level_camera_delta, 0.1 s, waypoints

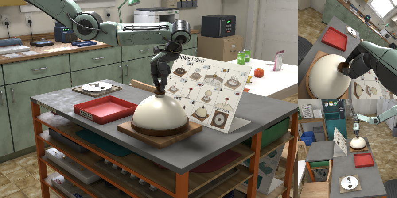R 41 404 1395, 0 100 1, -46 -1 89, 9, tips 20 36 148, 21 76 149, 8 54 76, -13 51 67. Base. Camera 606, 0 31 95, 100 1 0

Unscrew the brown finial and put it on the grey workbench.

R499500501499501500491t500512497i501492497m500500500r500500500 B500500500
